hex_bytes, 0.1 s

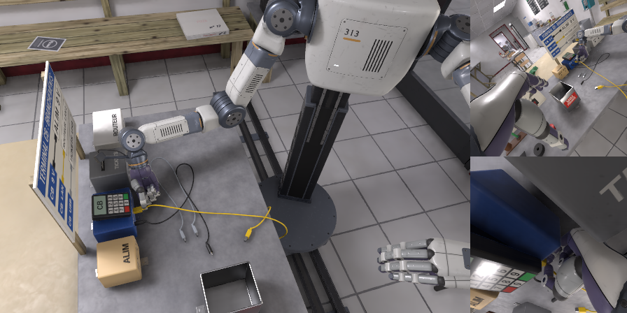R -224 918 525, 31 31 -90, -4 95 31, 0, tips 16 36 106, 19 51 110, 7 45 63, -10 43 56, -22 42 51. L 360 595 243, -30 94 17, 93 33 -15, 96, tips 15 12 123, 21 -106 124, 4 -106 125, -13 -107 122, -28 -104 102. Base. Camera 1774, 4 77 63, 100 -6 0

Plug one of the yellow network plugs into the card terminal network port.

800803804800800800FFF800800800800800800800800800800800800800800800800800800800800800000800800800800800800800800800800800800800800800800800800
